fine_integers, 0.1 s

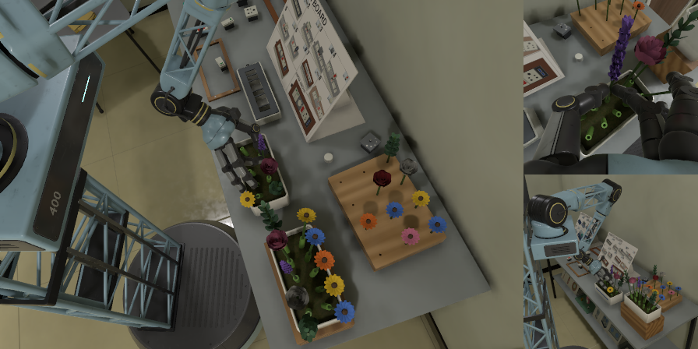R 392 251 147, 69 -28 -67, -30 -95 9, 2, tips 0 -14 175, 30 99 174, 0 11 178, -30 100 174. Camera 568 -251 1094, -16 42 -90, 99 4 -16
39182,25098,14663,26751,-3629,11632,185,0,-1417,17525,3034,9948,17354,0,1098,17780,-3034,9961,17399

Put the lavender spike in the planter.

39202,25087,14649,26758,-3625,11619,530,0,-1623,17524,3034,9953,17349,0,1323,17779,-3034,9957,17404
